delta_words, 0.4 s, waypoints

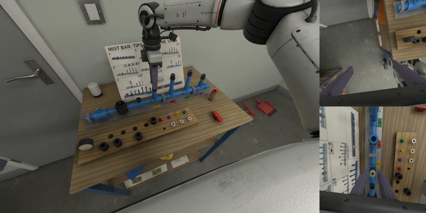R -28 322 431, 0 100 0, 24 0 -97, 34. L -444 276 38, 0 100 0, 95 0 31, 128. Base. Head -18 49. Camera 466, 0 75 66, 100 0 0

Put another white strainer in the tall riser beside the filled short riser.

R right 16 up 27 near 28 tipaway 0 L right 0
